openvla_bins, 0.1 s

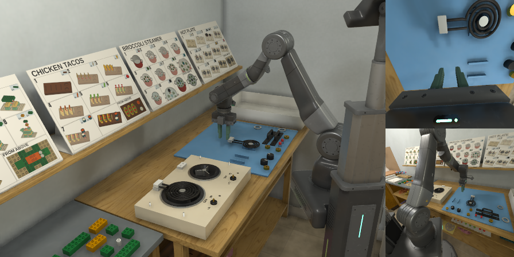R 152 37 1764, 3 92 38, 88 16 -45, 28. Base. Camera 830, -3 -92 -39

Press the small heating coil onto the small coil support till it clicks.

134 123 140 128 128 128 76 128 128 128
